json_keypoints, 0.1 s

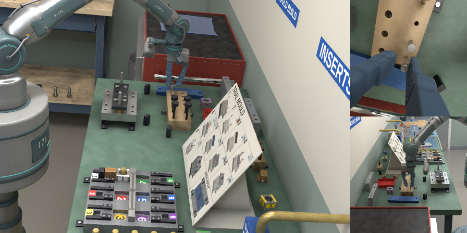R 511 480 79, 1 0 -100, -98 -21 -1, 21. Base. Camera 741 -1396 967, -9 87 -48, 98 16 11
{"arm": {"points": [510.4, 479.9, 199.2, 531.5, 484.6, 79.4, 491.0, 475.9, 79.1]}, "base": [0.0, 0.0, 0.000]}

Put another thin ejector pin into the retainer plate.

{"arm": {"points": [510.9, 480.2, 199.6, 521.7, 482.6, 79.7, 501.8, 478.3, 79.5]}, "base": [0.1, 0.2, 0.000]}
